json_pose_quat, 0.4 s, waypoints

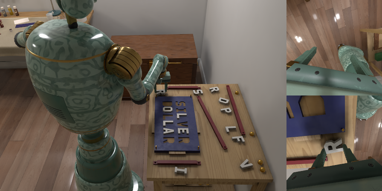R 465 -154 26, 1 0 -100, -61 79 0, 53. L 349 383 73, 0 0 -100, 0 -100 0, 110. Base. Camera -609 -770 1055, 62 43 -65, 54 -84 -5
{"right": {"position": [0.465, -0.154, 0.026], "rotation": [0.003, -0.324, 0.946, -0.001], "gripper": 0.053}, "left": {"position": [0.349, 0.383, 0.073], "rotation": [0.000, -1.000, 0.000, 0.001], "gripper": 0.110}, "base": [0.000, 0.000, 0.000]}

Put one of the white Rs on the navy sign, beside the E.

{"right": {"position": [0.422, -0.202, 0.066], "rotation": [0.001, -0.313, 0.950, -0.002], "gripper": 0.043}}
